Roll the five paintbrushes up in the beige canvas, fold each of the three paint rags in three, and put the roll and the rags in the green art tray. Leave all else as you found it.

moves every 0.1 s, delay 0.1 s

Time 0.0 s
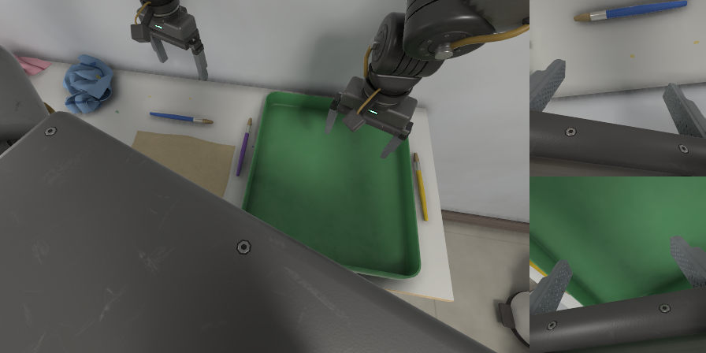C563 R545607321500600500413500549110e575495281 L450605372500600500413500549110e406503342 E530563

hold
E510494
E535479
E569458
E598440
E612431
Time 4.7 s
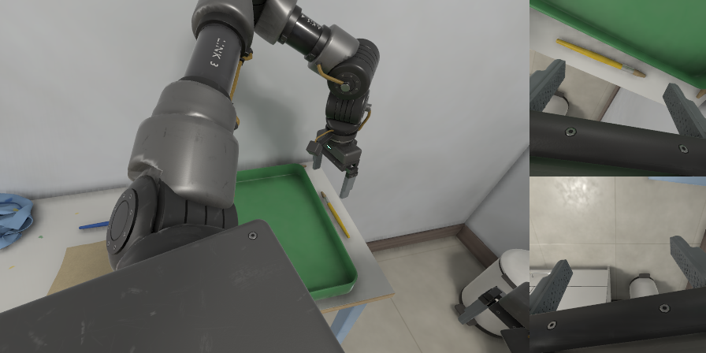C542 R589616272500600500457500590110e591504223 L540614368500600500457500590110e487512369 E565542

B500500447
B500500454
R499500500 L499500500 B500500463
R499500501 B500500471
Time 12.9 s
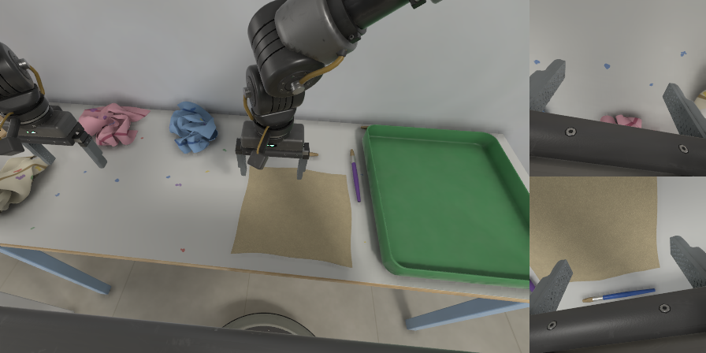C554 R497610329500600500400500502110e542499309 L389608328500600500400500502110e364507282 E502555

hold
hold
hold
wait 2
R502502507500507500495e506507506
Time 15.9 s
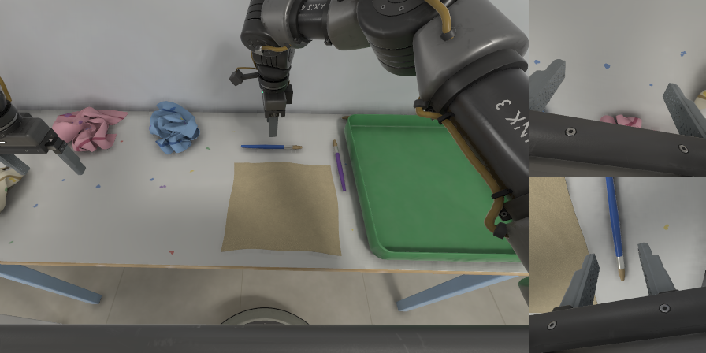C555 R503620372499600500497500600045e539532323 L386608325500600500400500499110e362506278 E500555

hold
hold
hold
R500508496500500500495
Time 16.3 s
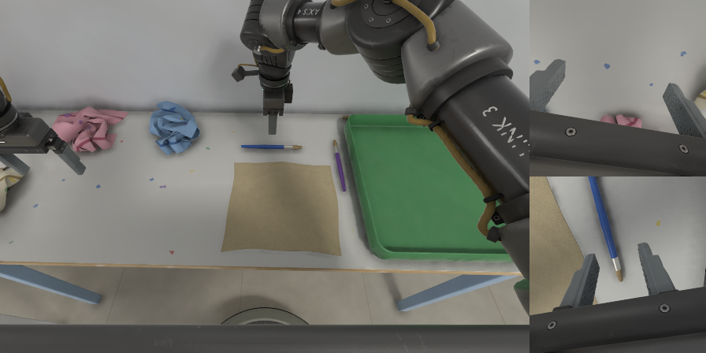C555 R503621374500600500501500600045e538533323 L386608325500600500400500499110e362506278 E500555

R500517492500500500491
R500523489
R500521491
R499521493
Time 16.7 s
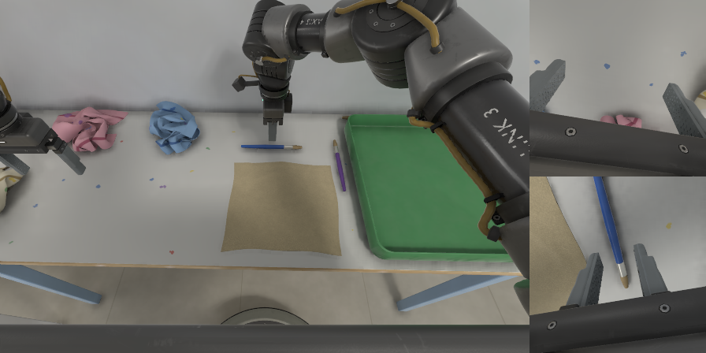C555 R503628370500600500502500600036e541536324 L386608325500600500400500499110e362506278 E500555

R500520497
R500520500
R500519501e498519502
R500512500e499514500
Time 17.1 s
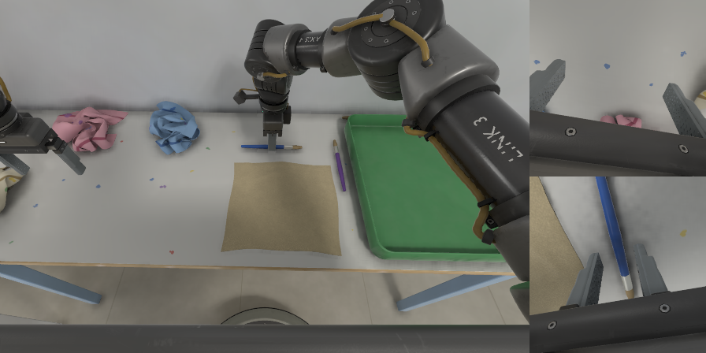C555 R503636370500600500501500600036e540542324 L386608325500600500400500499110e362506278 E500555

R500505499e500508499
hold
hold
hold
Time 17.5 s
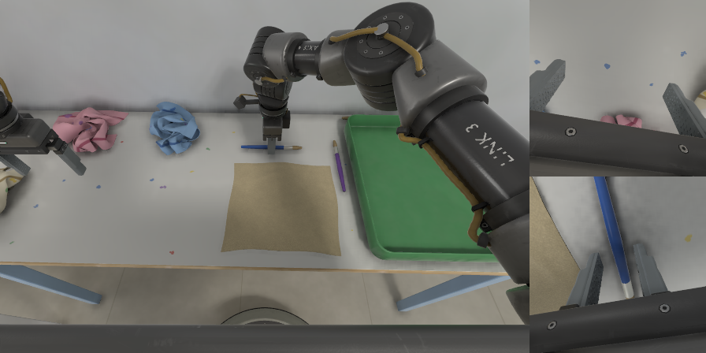C555 R503638370500600500501500600036e540545324 L386609325500600500400500499110e362507278 E500555

R501500500
R501501500
R501502500
R500503500
R500503500
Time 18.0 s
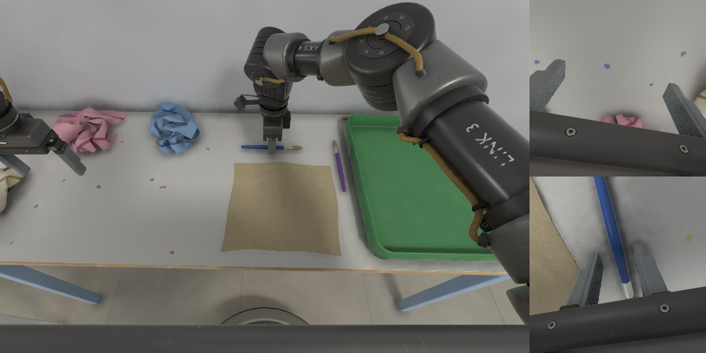C555 R503638370500600500501500600036e540545324 L386609325500600500400500499110e362507278 E500555

R500503500
R500502500
R500502500
R500503500
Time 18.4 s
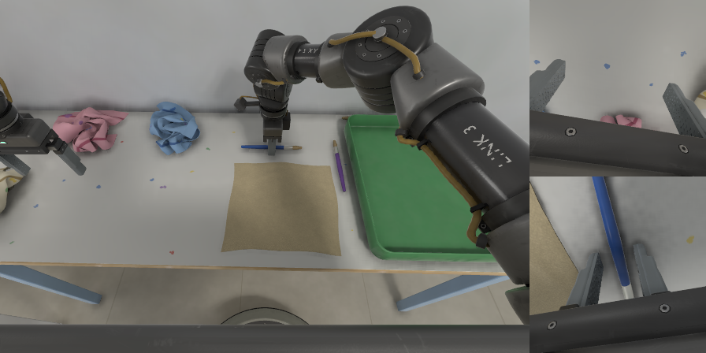C555 R503639370500600500501500600036e540546324 L386609325500600500400500499110e362507278 E500555

hold
R500503500
R500503500
R500500500
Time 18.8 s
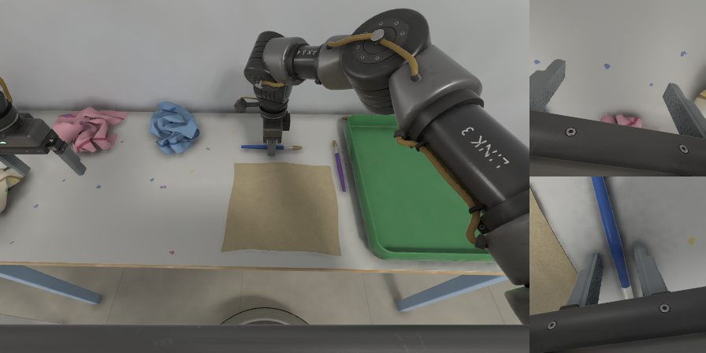C555 R503640370500600500501500600036e540546324 L386609325500600500400500499110e362507278 E500555

hold
hold
hold
hold
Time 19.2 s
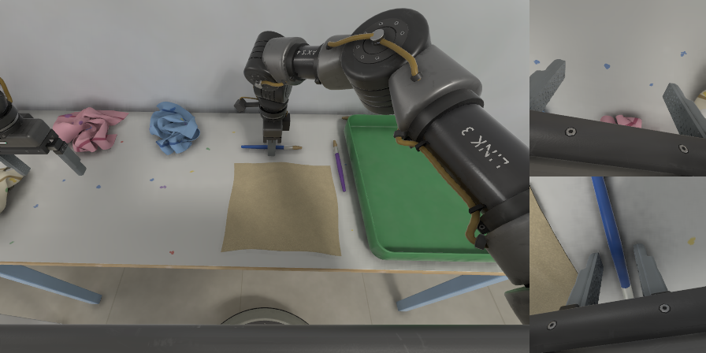C555 R503640370500600500501500600036e540546324 L386609325500600500400500499110e362507278 E500555

hold
R500499499500500500497
hold
R500499499
R500499499500500500497
hold
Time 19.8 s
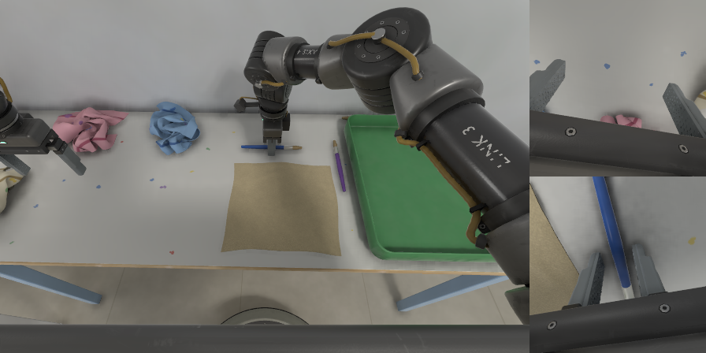C555 R503640369500600500501500600030e540546324 L386609325500600500400500499110e362507278 E500555

R500500500500500500497
hold
R500500500500500500497
hold
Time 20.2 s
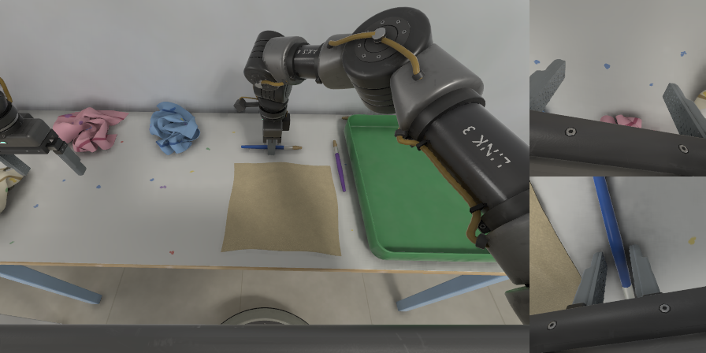C555 R503640369500600500501500600027e540546324 L386609325500600500400500499110e362507278 E500555

R501500500500500500497
hold
R500500500500500500497
hold
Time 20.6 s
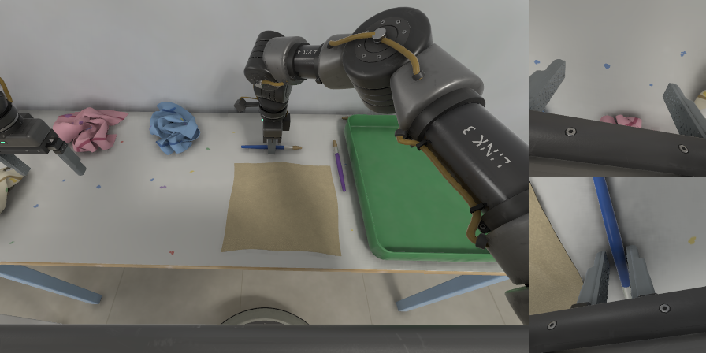C555 R503640369500600500501500600021e540546324 L386609325500600500400500499110e362507278 E500555

R500500500500500500497
hold
R501500500500500500497
hold
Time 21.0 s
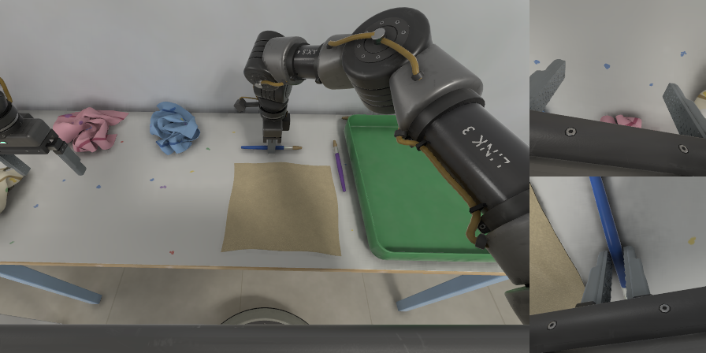C555 R503640369500600500501500600012e540546324 L386609325500600500400500499110e362507278 E500555

R500499499500500500497
hold
hold
hold
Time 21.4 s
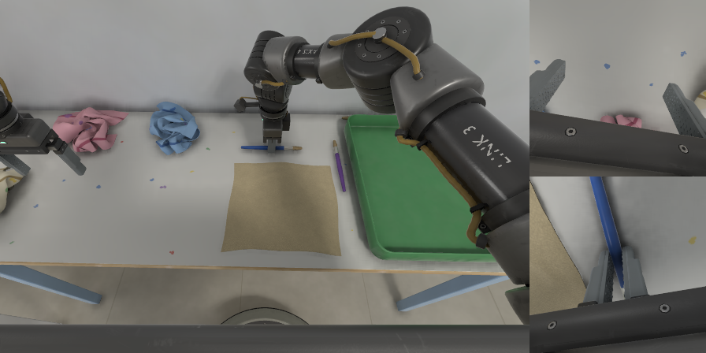C555 R503639369500600500501500600012e540546324 L386609325500600500400500499110e362507278 E500555

R501492498
R501484495
R501478493
R502479489
R504487478
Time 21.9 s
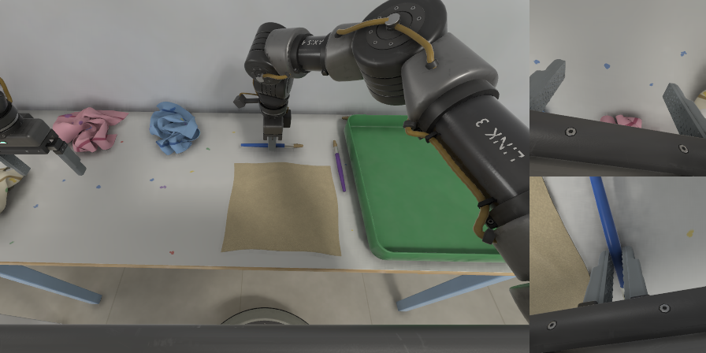C555 R504635368500600500501500600012e543541325 L386609325500600500400500499110e362507278 E500555

R506495466
R508500458
R508501457
R508502456
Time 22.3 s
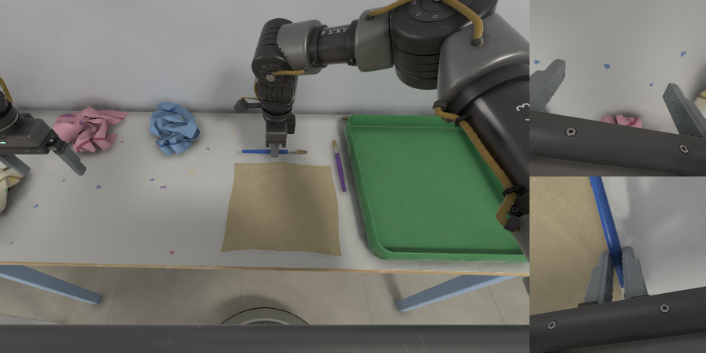C555 R506631354500600500501500600012e556536326 L386609325500600500400500499110e362507278 E500555

R507502456
R508502456
R508503459
R506510469
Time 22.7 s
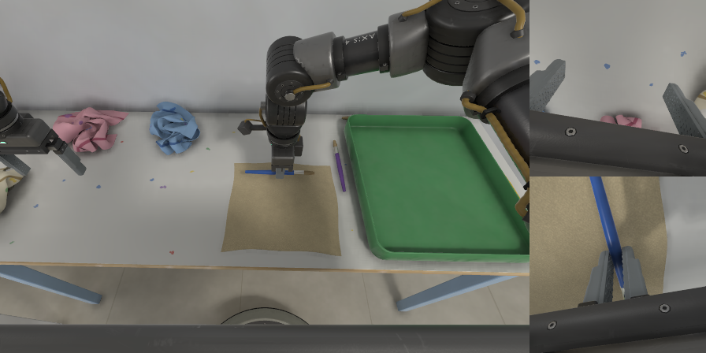C555 R508632340500600501501499600012e562536327 L386609325500600500400500499110e362507278 E500555

R503516482
R501516494
R500510499
R500506500
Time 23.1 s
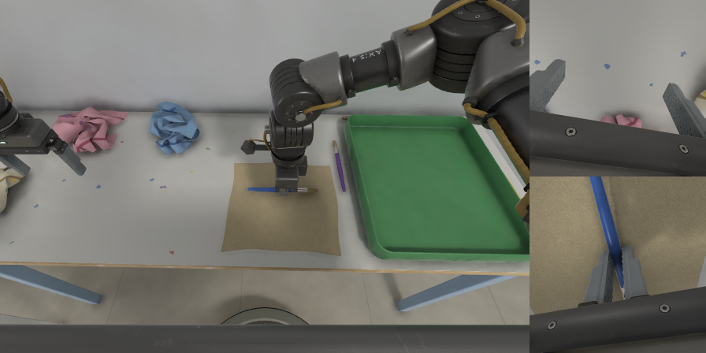C555 R510637331500600500501500600012e564539327 L386609325500600500400500499110e362507278 E500555

R500504500
hold
R500501500
hold
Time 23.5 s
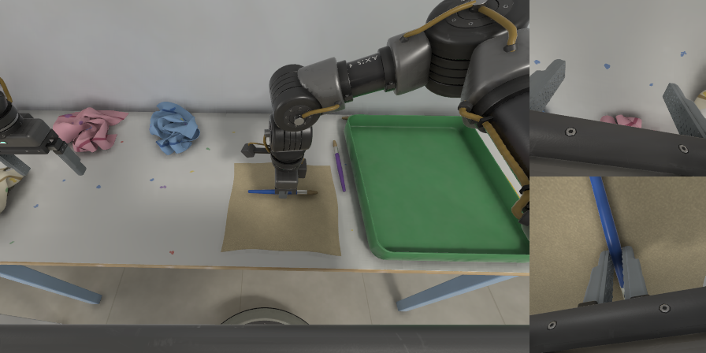C555 R510639331500600500501500600012e564541327 L386609325500600500400500499110e362507278 E500555

hold
hold
R500500500500500500508
hold
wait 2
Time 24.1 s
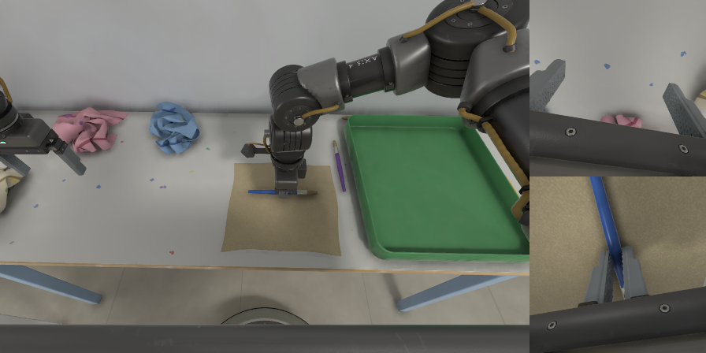C555 R510639331500600500501500600020e564541327 L386609325500600500400500499110e362507278 E500555

hold
hold
R501496500
R500490500
R500485500
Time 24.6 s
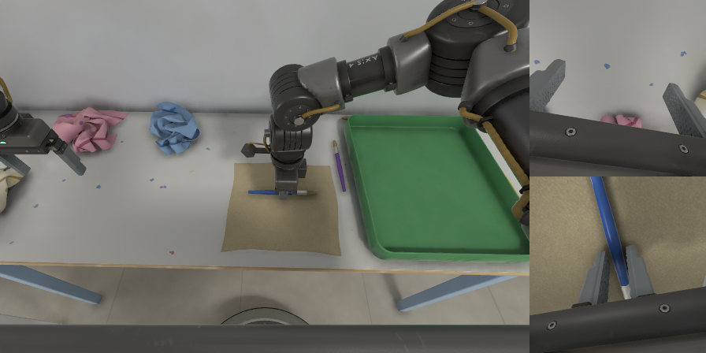C555 R510637331500600500501500600020e564540327 L386609325500600500400500499110e362507278 E500555

R500483500
R501487499
R500493500
R500498500
